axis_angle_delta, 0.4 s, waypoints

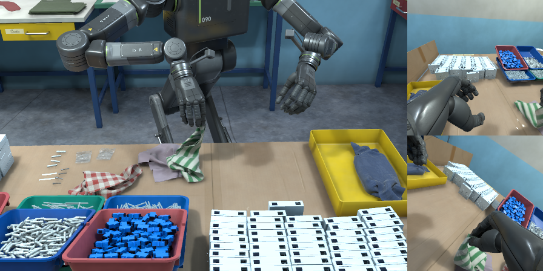R 411 -231 151, 13 11 -99, 98 -17 11, 0, tips 14 42 125, 20 53 126, 4 49 127, -13 47 122, -28 49 109. L 513 -11 205, -10 -64 -76, -95 28 -11, 39, tips 14 -20 124, 21 -75 125, 4 -74 125, -12 -74 122, -27 -76 109. Base. Camera 1424 -715 808, -76 37 -53, 44 90 -1

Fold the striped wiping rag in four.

right position: 3.0 0.7 4.6; rotation: 0.63 0.66 0.41 3.3; thumb: 0.3 2.2 -0.8; index: 0.0 -1.6 -0.6; middle: 0.0 -0.7 -0.4; ring: 0.0 0.1 0.0; little: 0.0 0.0 0.0
left position: 0.8 0.3 0.1; rotation: -0.93 0.37 0.05 7.4; gripper: 4.0; thumb: 0.0 0.0 0.0; index: 0.0 0.0 0.0; middle: 0.0 0.0 0.0; ring: 0.0 0.0 0.0; little: 0.0 0.0 0.0
